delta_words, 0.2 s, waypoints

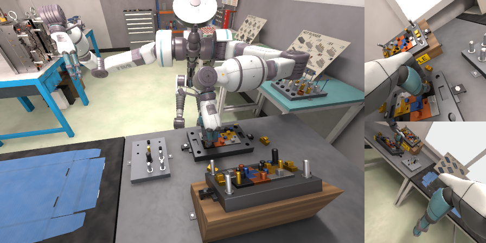R -528 323 792, 0 100 -1, 43 -1 -90, 119, tips 21 -14 152, 30 130 154, 6 130 155. L 99 500 472, 0 100 -4, -30 4 95, 0, tips 21 -43 153, 24 -73 155, 8 -53 81. Base. Camera 573, -1 64 77, 100 1 0

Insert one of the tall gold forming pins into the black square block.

Rt500500500i500500500 L right 0t500501500i500499500m500500500 B500500500
